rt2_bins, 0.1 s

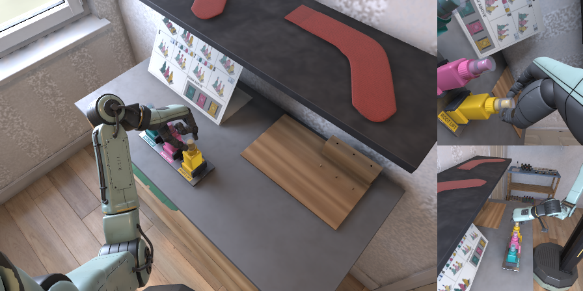R 433 375 163, 24 -47 -85, 95 31 10, 12, tips 20 35 149, 20 78 150, 9 54 76, -13 52 67. Base. Camera 237 -91 888, 30 46 -83, 83 -56 -1

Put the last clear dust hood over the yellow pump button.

0 128 128 128 128 128 128 225 129 127 128 128 129 128 128 128 128 128 128 128 128 128 128
